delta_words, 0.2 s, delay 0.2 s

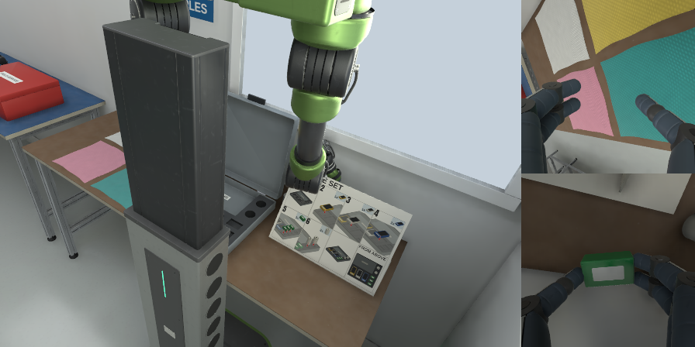R 338 902 1102, -1 100 7, -95 -3 30, 50, tips 0 -33 145, 12 34 146, -12 33 147. L -411 796 1236, -26 81 52, 39 59 -71, 60, tips 0 39 146, 12 -38 147, -12 -38 147. Base. Camera 982, 5 59 81, 100 -9 0

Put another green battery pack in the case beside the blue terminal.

R right 2 up 31 tipaway 6 ccw 2 tipleft 1 close 15t500515497i500488498m500487498 L right 0 close 1t500500500i500500500m500500500 B500500500
